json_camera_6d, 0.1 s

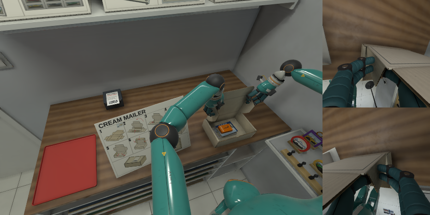R 484 -29 803, -36 62 70, 92 11 38, 0, tips 0 -6 141, 12 10 143, -12 12 145. L 279 19 766, 29 49 82, 87 -49 -1, 0, tips 0 5 141, 12 -11 143, -12 -12 145. Base. Camera 1605, 1 -65 -76
{"right": {"position": [0.484, -0.029, 0.803], "rotation": [-0.151, -0.780, 0.607, 0.920, 0.115, 0.375], "gripper": 0.000, "thumb": [0.000, -0.006, 0.141], "index": [0.012, 0.010, 0.143], "middle": [-0.012, 0.012, 0.145]}, "left": {"position": [0.279, 0.019, 0.766], "rotation": [-0.396, -0.720, 0.570, 0.872, -0.490, -0.013], "gripper": 0.000, "thumb": [0.000, 0.005, 0.141], "index": [0.012, -0.011, 0.143], "middle": [-0.012, -0.012, 0.145]}, "base": [0.000, 0.000, 0.000]}

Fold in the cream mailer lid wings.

{"right": {"position": [0.488, -0.012, 0.798], "rotation": [-0.117, -0.849, 0.516, 0.898, 0.132, 0.421], "gripper": 0.000, "thumb": [0.000, 0.016, 0.128], "index": [0.012, -0.012, 0.132], "middle": [-0.012, -0.004, 0.138]}, "left": {"position": [0.286, 0.034, 0.760], "rotation": [-0.423, -0.777, 0.465, 0.859, -0.508, -0.068], "gripper": 0.000, "thumb": [0.000, -0.015, 0.127], "index": [0.012, 0.011, 0.133], "middle": [-0.012, 0.005, 0.138]}, "base": [0.000, 0.000, 0.000]}
